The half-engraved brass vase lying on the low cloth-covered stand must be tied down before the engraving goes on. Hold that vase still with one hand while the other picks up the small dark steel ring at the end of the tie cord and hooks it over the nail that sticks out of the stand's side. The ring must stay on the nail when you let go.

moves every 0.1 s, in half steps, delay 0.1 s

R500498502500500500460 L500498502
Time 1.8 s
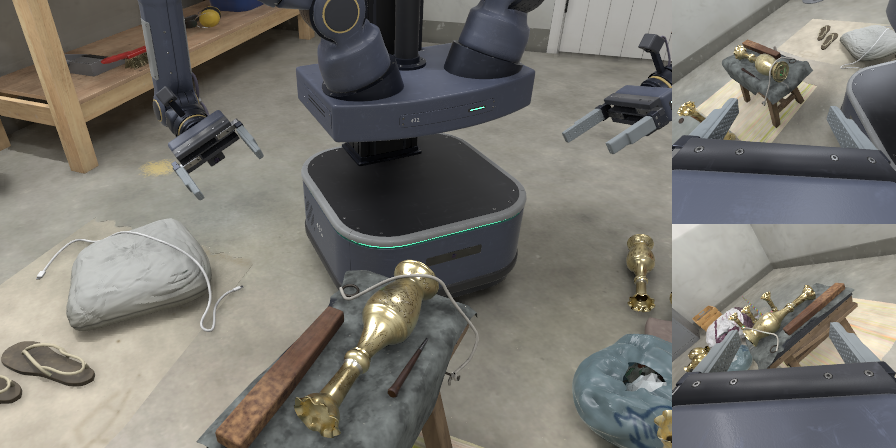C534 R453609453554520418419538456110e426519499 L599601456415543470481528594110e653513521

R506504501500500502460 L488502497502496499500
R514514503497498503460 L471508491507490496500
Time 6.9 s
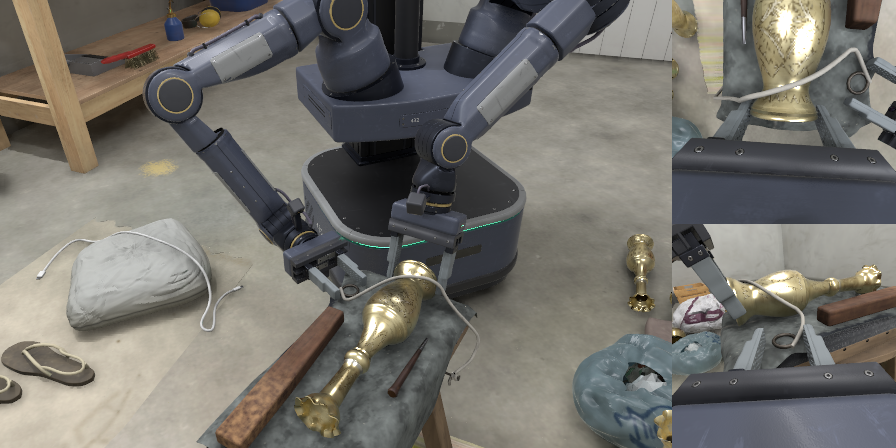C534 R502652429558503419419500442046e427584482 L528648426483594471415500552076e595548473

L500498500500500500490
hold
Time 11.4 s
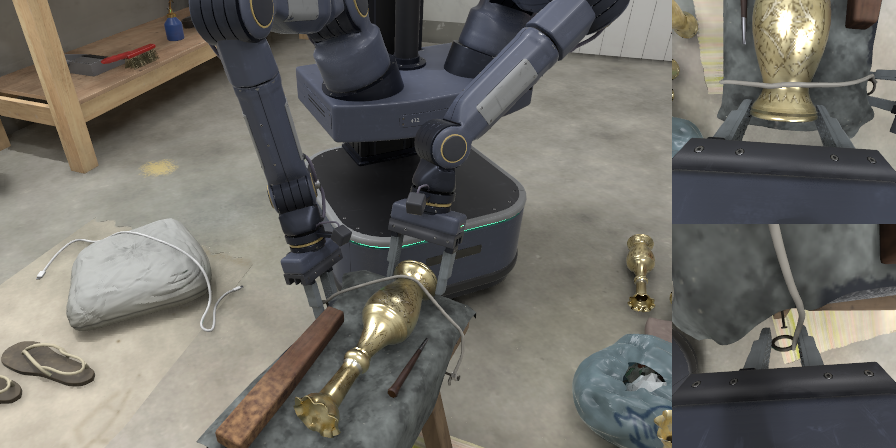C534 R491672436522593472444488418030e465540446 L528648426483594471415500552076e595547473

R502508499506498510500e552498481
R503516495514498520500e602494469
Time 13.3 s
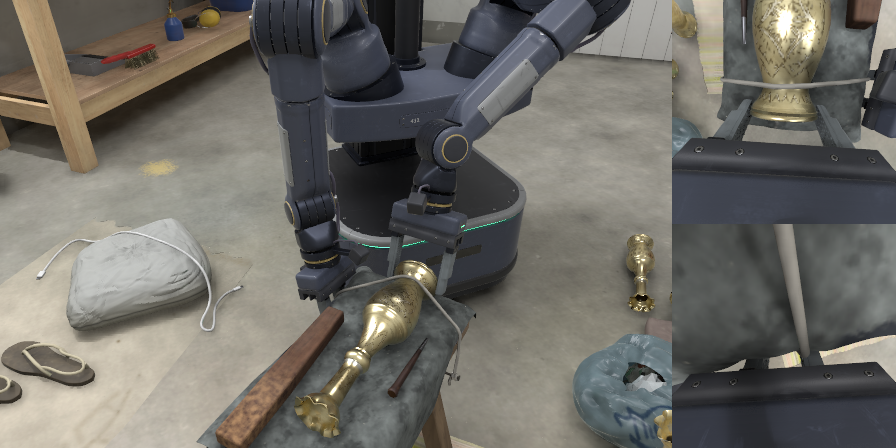C534 R496678433517595475446488417030e485544439 L528648426482594471415500552076e595548473

R501498504
R501498502
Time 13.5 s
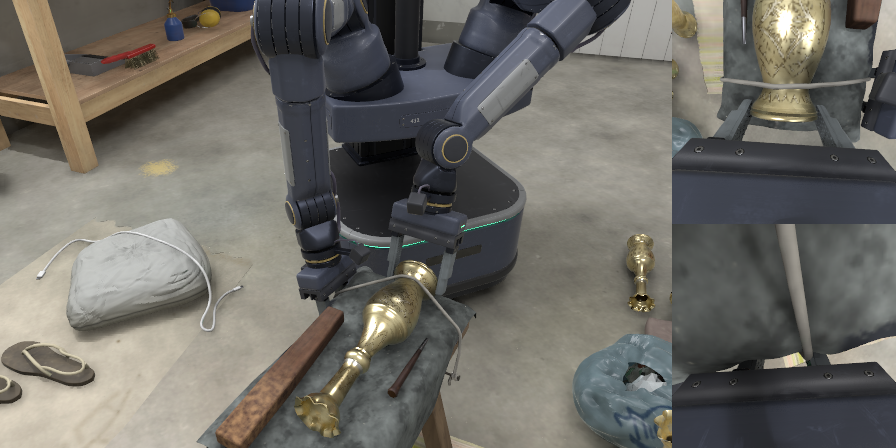C534 R496678433517595475446488417041e486544439 L528648426482594471415500552076e595548473

hold
hold
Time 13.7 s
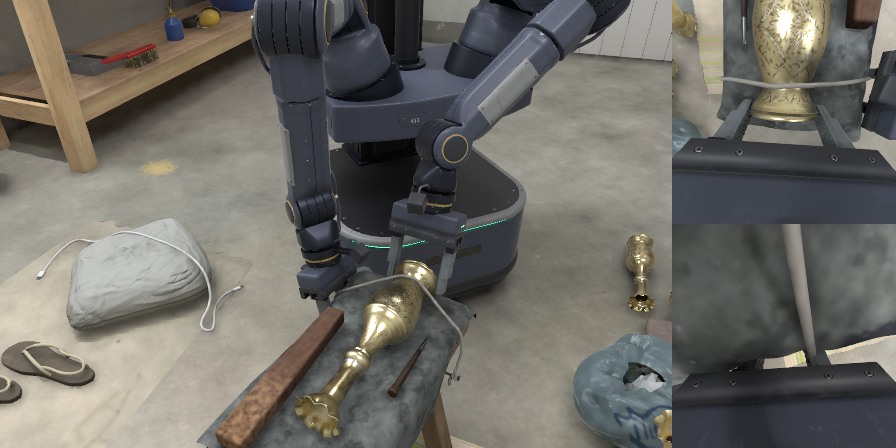C534 R496678433517595475446488417041e486544439 L528648426482594471415500552076e595548473

R495498503
R488496509500500498500
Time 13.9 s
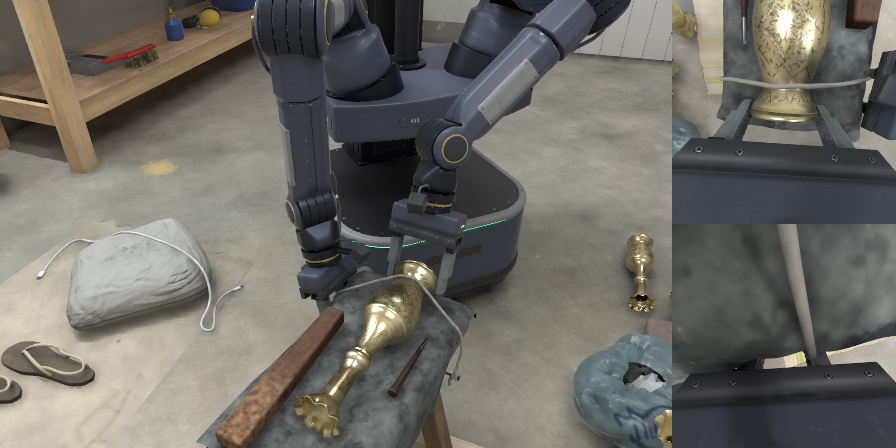C534 R496678433517595475446488417041e486544439 L528648426482594471415500552076e595548473

R475492517499498494500
R459480527499498485500
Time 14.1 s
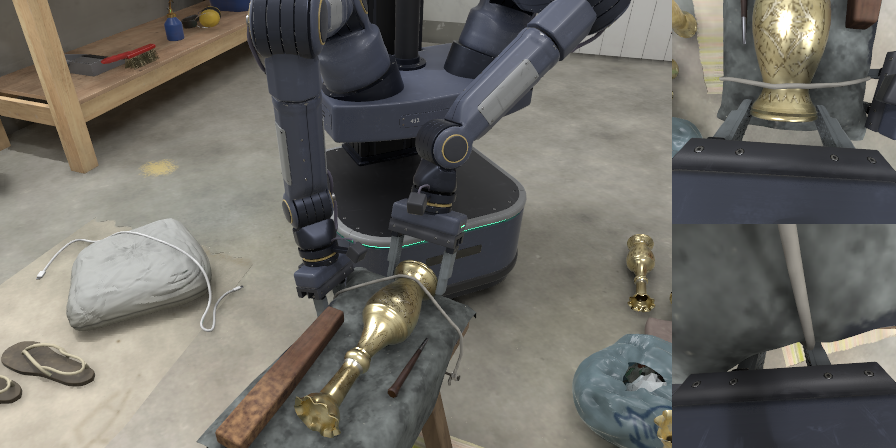C534 R494677435519595476446489417041e481544440 L528648426482594471415500552076e595548473

R442468538499496479500
R441454540499496477500
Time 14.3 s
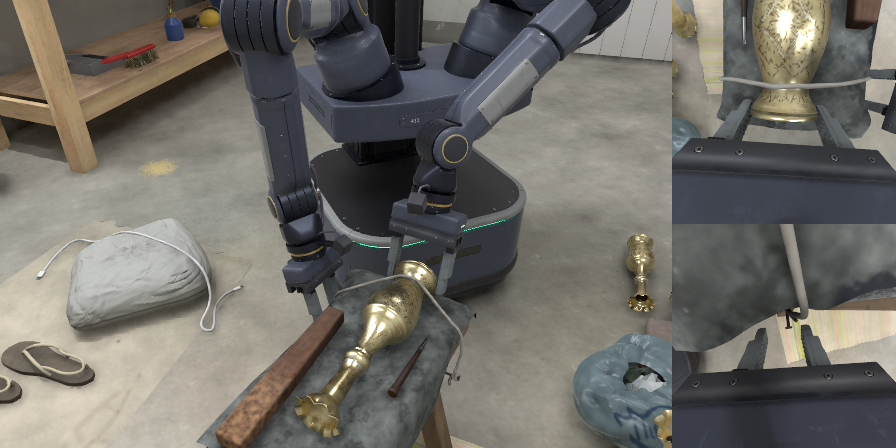C534 R488675439526593475446493416041e467542444 L528648426482594471415500552076e595548473

R444448538499496479500
R454450530498496481500
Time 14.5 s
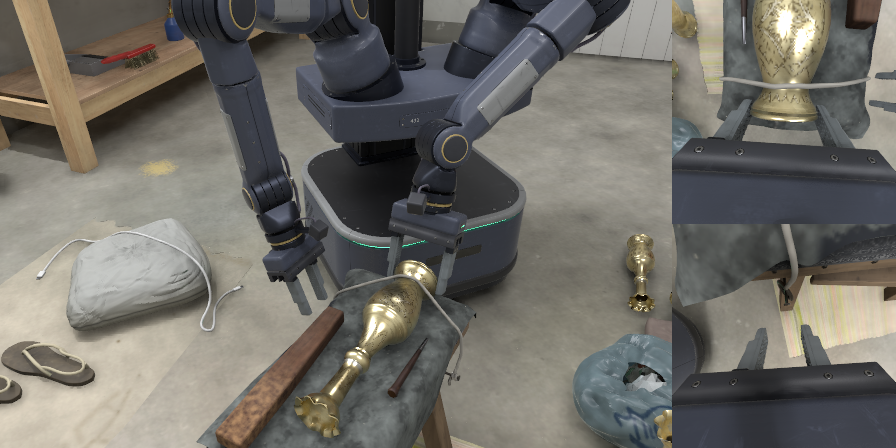C534 R482669443533591475447497415041e452538453 L528648426482594471415500552076e595548473

R465458525499498485500
R482476514500498492500
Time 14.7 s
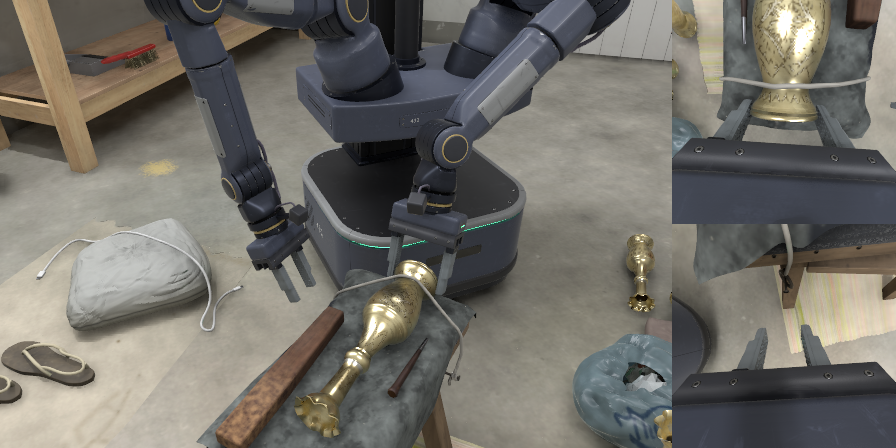C534 R478665445538589475447499415041e444535460 L528648426482594471415500552076e595548473

R497490505
hold
